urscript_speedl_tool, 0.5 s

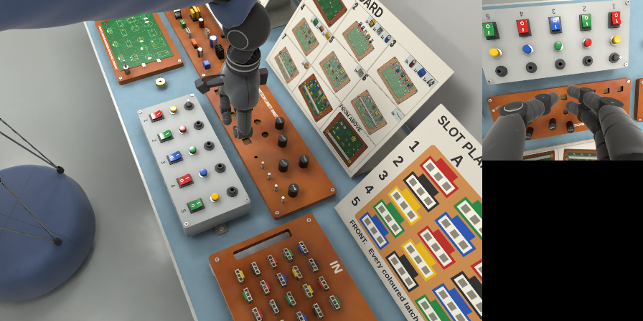R -6 676 553, -7 100 6, -24 -8 97, 13, tips 0 -18 177, 15 17 179, -15 17 178. Base. Camera 779, 1 83 56, 100 -1 0

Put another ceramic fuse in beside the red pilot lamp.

speedl(in_tool([-0.080, -0.127, 0.029, 0.04, 0.06, -0.78]), a=5)
rq_move(233)
set_thumb([0.000, 0.000, 0.000])
set_index([0.000, 0.000, 0.000])
set_middle([0.000, 0.000, 0.000])
set_base([0.000, 0.000, 0.000])
